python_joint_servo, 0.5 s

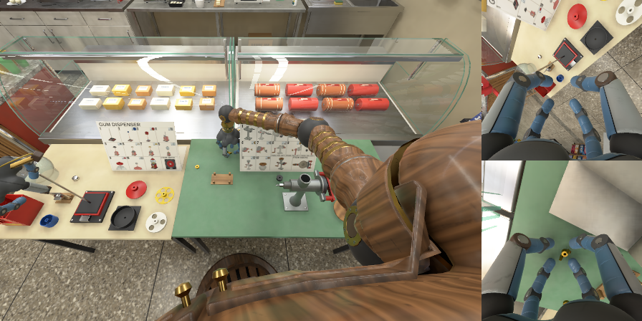R joints 32 61 -94 68 64 -76 -101, 763 -189 24, -1 0 -100, -78 63 1, 47, tips 0 -33 179, 33 0 179, 0 33 179, -33 0 179. L joints 90 70 -79 131 -122 100 -83, 564 519 384, 37 21 -91, -35 -87 -34, 56, tips 0 38 179, 38 0 179, 0 -38 179, -37 0 179. Torso joints 469. Base. Camera 104 -22 902, 53 -19 -83, -34 -94 0
right.servo_j([0.565, 1.066, -1.646, 1.181, 1.123, -1.322, -1.771])
right.gripper.move(0.047)
right.move_thumb(0.000, -0.033, 0.179)
right.move_index(0.033, 0.000, 0.179)
right.move_middle(0.000, 0.033, 0.179)
right.move_ring(-0.033, 0.000, 0.179)
left.servo_j([1.564, 1.228, -1.385, 2.285, -2.130, 1.738, -1.443])
left.gripper.move(0.056)
left.move_thumb(0.000, 0.038, 0.179)
left.move_index(0.038, 0.000, 0.179)
left.move_middle(0.000, -0.038, 0.179)
left.move_ring(-0.037, 0.000, 0.179)
torso.move(0.469)
base.move(0.000, 0.000, 0.000)

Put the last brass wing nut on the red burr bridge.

right.servo_j([0.572, 1.056, -1.653, 1.203, 1.109, -1.322, -1.752])
right.gripper.move(0.029)
right.move_thumb(0.000, -0.025, 0.179)
right.move_index(0.024, 0.000, 0.179)
right.move_middle(0.000, 0.024, 0.179)
right.move_ring(-0.022, 0.000, 0.179)
left.move_ring(-0.038, 0.000, 0.179)
